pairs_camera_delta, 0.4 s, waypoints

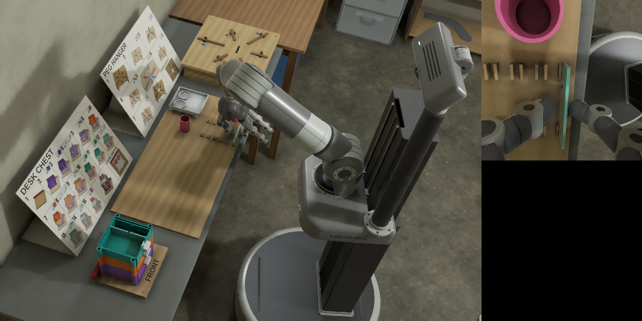R -18 -103 2121, 6 67 74, 95 18 -24, 13, tips 0 -19 176, 30 125 157, 0 18 179, -30 125 157. Base. Camera 1608, 9 -63 -77

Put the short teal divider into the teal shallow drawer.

position x=+0 y=+0 z=-1 rotation rx=+0.2 ry=-0.4 rz=-0.3 grip=-3 thumb thumb_x=+0 thumb_y=+2 thumb_z=+0 index index_x=+0 index_y=-1 index_z=+0 middle middle_x=+0 middle_y=-4 middle_z=+0 ring ring_x=+0 ring_y=-1 ring_z=+1 | base forward=+0 left=+0 turn_left=+0.0
